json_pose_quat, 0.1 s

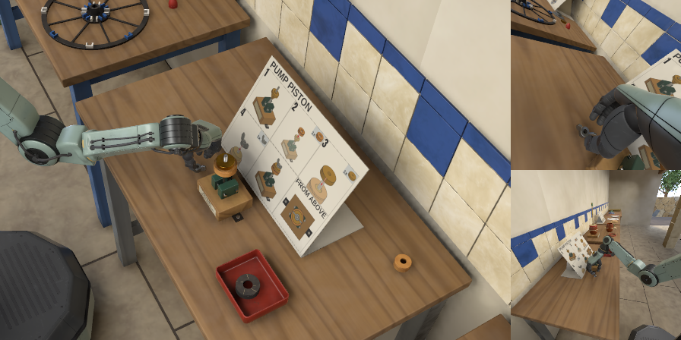R 596 -295 53, 0 0 -100, 87 49 0, 33, tips 20 30 148, 31 82 150, 8 82 150, -13 48 80. Base. Camera 34 -1309 1469, 37 50 -78, 84 -54 5
{"arm": {"position": [0.596, -0.295, 0.053], "rotation": [0.001, -0.505, -0.863, 0.001], "gripper": 0.033, "thumb": [0.020, 0.030, 0.148], "index": [0.031, 0.082, 0.150], "middle": [0.008, 0.082, 0.150], "ring": [-0.013, 0.048, 0.080]}, "base": [0.000, 0.000, 0.000]}

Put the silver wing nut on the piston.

{"arm": {"position": [0.594, -0.292, 0.030], "rotation": [0.000, -0.505, -0.863, 0.001], "thumb": [0.020, 0.030, 0.149], "index": [0.031, 0.081, 0.150], "middle": [0.008, 0.081, 0.150]}}
